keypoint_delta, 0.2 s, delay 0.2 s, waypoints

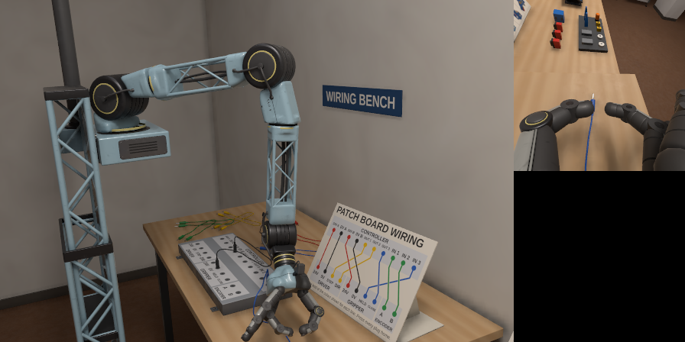R 65 679 1022, 9 68 -73, -95 -15 -26, 16, tips 0 -21 158, 30 125 157, 0 18 160, -30 123 159. Base. Camera 765, -1 24 97, 100 5 0

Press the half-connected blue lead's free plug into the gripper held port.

R501552500498499499506501501t500500499i500500501m500499500r500502498 B500500500
